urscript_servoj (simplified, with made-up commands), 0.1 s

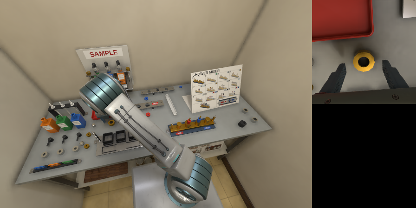R joints -49 50 -17 90 19 44 24, 512 349 44, 0 0 -100, 0 -100 0, 66. Torso joints 547. Base. Head -12 49. Camera 0 135 736, 65 -13 -75, -20 -98 0
servoj([-0.8609, 0.8640, -0.3022, 1.5673, 0.3338, 0.7595, 0.4193])
rq_move(102)
set_torso([0.547])
set_base([0.000, 0.000, 0.0000])
set_head([-0.2050, 0.8504])

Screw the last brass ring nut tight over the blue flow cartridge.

servoj([-0.8594, 0.8697, -0.2987, 1.5640, 0.3335, 0.7551, 0.4154])
set_base([0.000, 0.000, -0.0005])
